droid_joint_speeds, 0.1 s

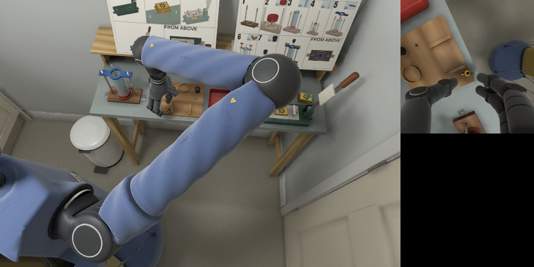R joints 125 29 -117 126 -65 19 11, 595 -89 883, -1 0 -100, -99 13 1, 39, tips 0 -31 177, 15 30 178, -15 30 178. Torso joints 516. Base. Camera 115 -495 1856, 40 19 -90, 44 -90 1

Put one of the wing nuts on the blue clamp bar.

[-0.06, 0.03, 0.06, -0.05, -0.08, 0.09, 1.19, 0.74, 0.000, 0.000, 0.000, 0.000, 0.000, 0.000, 0.000, 0.000, 0.000, 0.006, 0.000, 0.000, 0.00]
